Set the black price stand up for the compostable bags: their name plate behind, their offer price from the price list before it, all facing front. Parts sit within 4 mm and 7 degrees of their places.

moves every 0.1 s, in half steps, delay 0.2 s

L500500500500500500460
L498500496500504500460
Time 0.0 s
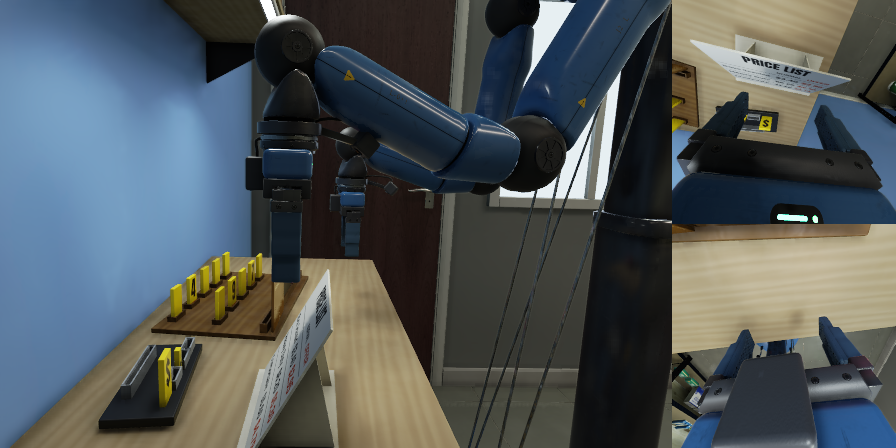C510 R509557496500600500493500600094e585513514 L487537375500600500507500400094e560502396

L497498490500512498460
L488498473500532498500
L476500452502558498500
L467502433502580498460
L462504419500594502463
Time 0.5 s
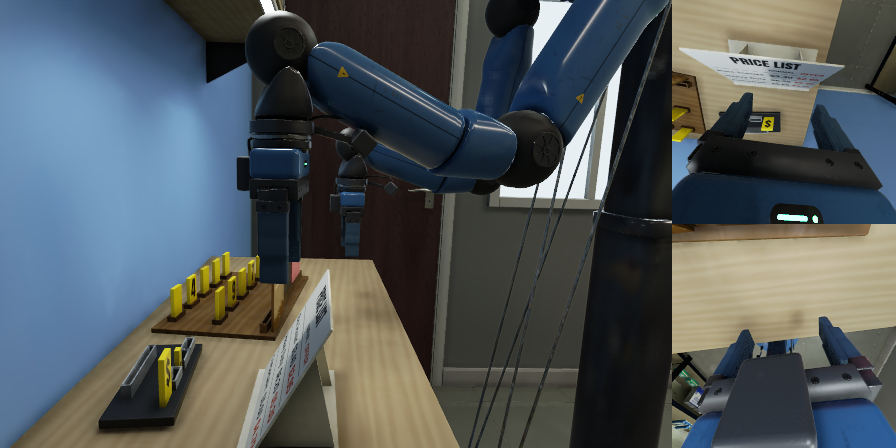C510 R509558496500600500493500600094e585513514 L485537370501600500489500401076e558501394

L462512419500596504500
L465522429500588504500
L474522448500564502500
L484514471498536502500
L493506489498516502500
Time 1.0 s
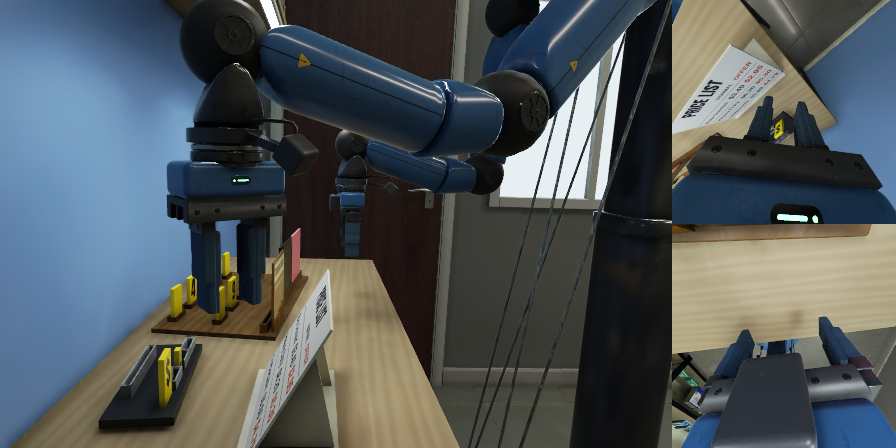C510 R509558496500600500493500600094e585513514 L475540350501600501419501441032e548491384

L500502498
hold
L500500500500500500500
hold
hold
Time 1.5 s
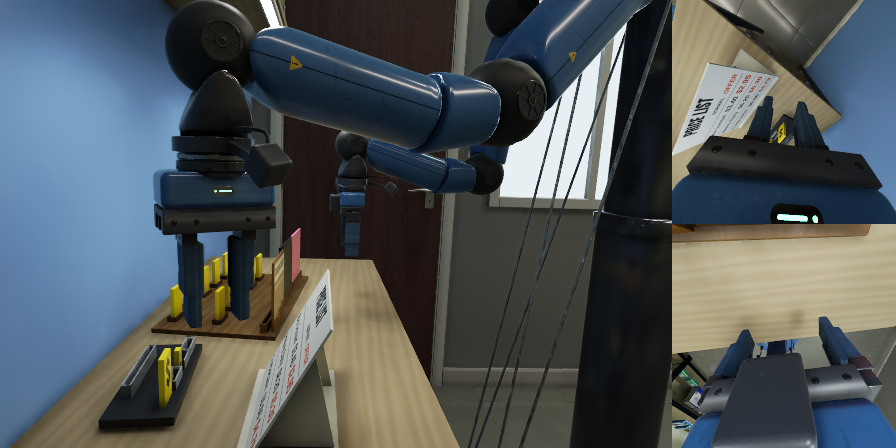C510 R509558496500600500493500600094e585513514 L474542348500600500413500451032e546488381

B500499496
B501496487
B503491474
B504486461
B504482449
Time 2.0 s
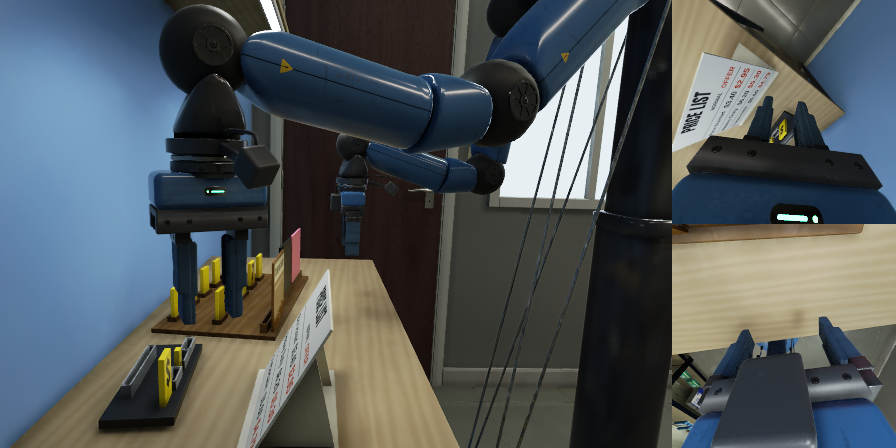C510 R509557499500600501496499600094e586513515 L471542352500600500412500453032e544488383

B505479440
B505477433
B505476429
B505475427
B506475427
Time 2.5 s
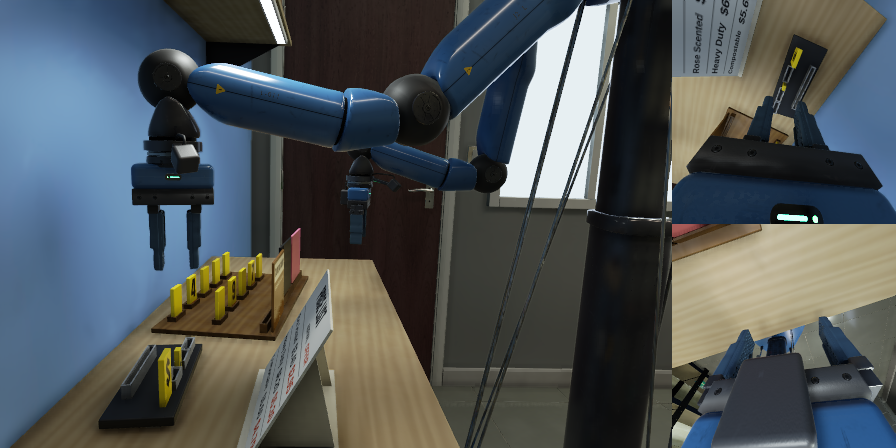C510 R517558534500600500518500598094e594513530 L447542399501600500404501474032e527488410

B505476429
B505478434
B505481442
B504484452
B503487463
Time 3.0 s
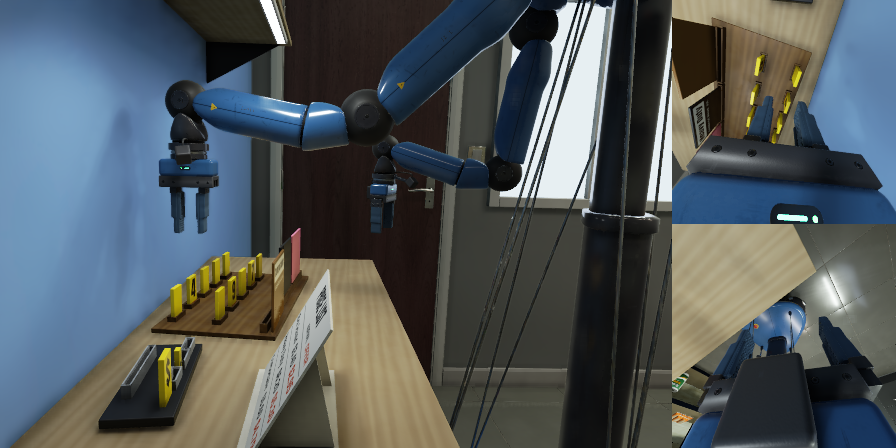C510 R536558572500600500543500590094e611513548 L433542461500600500400500500032e513488451

B502492475
B501497487
hold
hold
hold
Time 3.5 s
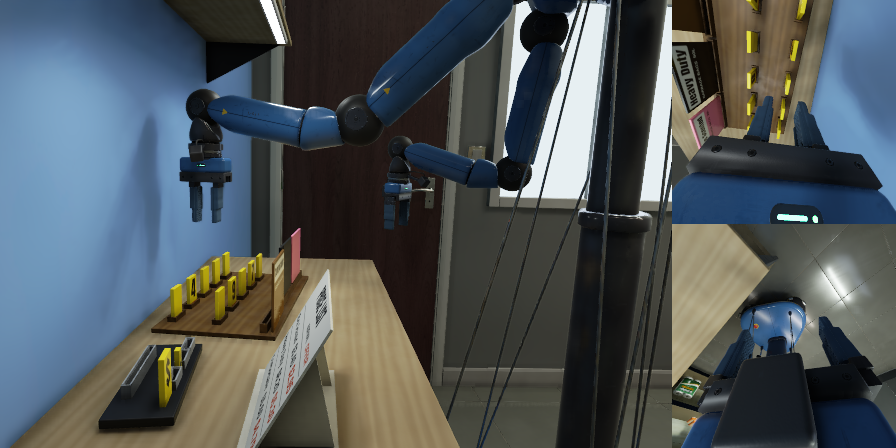C510 R547558585500600500552500585094e619513555 L432542485500600499401500511032e510488470

hold
hold
hold
R501506502e500506500 L501506502e500506500
R499520498e500522500 L499522498e500522500
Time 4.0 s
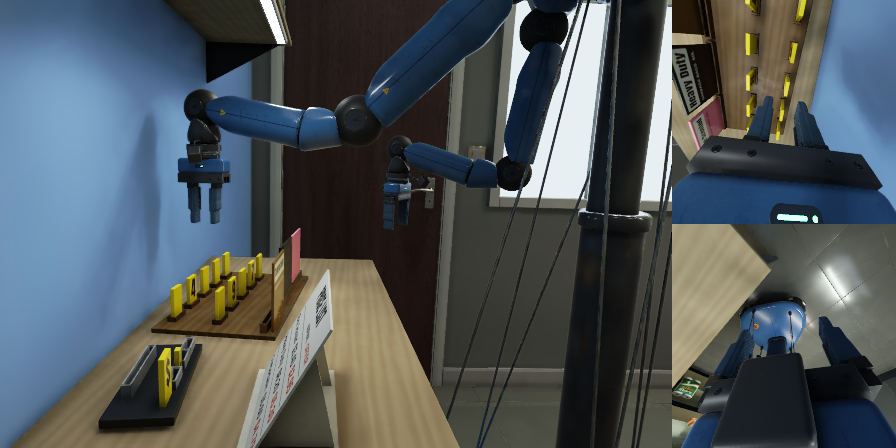C510 R546558584500600500552500585094e619513554 L432542484500600500401500510032e510488470

R499536498e500536500 L501536497e500536500
R499540498e500540500 L499540498e500542500
R500536500e500540500 L500536500e500540500
R501524502e500528500 L501522502e500526500
hold
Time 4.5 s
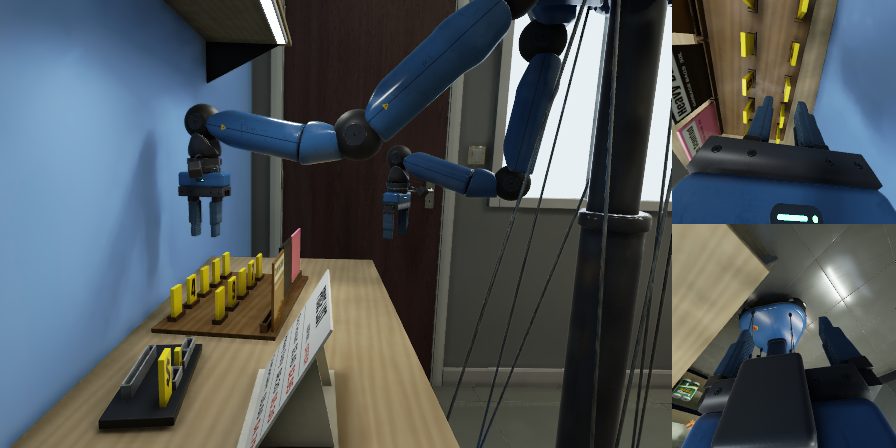C510 R546566584500600500552500585094e619520555 L432550484500600500401500510032e510495470

R502498499
hold
hold
hold
L496500489
